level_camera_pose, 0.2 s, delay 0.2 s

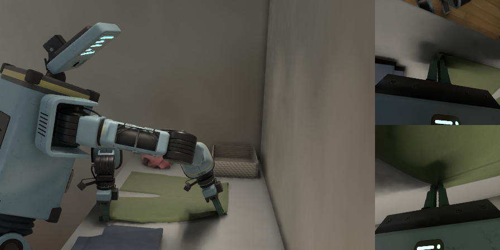R 145 664 1648, 43 90 4, 7 -7 99, 7. L -280 668 1566, 0 100 8, -1 -8 100, 4. Base. Camera 682, 1 20 98, 100 -3 0
R536666662543590504507493599007 L430667642500600508499492600004 B500500500

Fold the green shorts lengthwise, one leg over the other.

R537666662543590504507493599006 L430668642500600508499492600006
